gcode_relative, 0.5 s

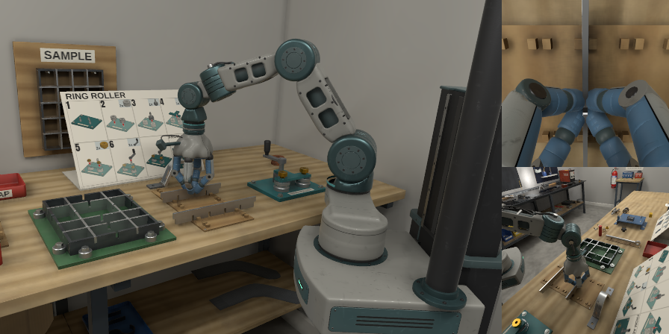R 437 -301 38, 0 0 -100, -16 -99 0, 6, tips 0 -12 156, 12 0 156, 0 12 156, -12 0 156. Base. Camera 314 793 440, -3 -96 -29, -100 2 6

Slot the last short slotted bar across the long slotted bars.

G91 G1 X34.7 Y27.7 Z47.1 A0.0 B0.0 C0.0 S0.0
M100 (thumb) 0.0 -1.1 0.4
M100 (index) 1.1 0.0 0.6
M100 (middle) 0.0 1.0 0.6
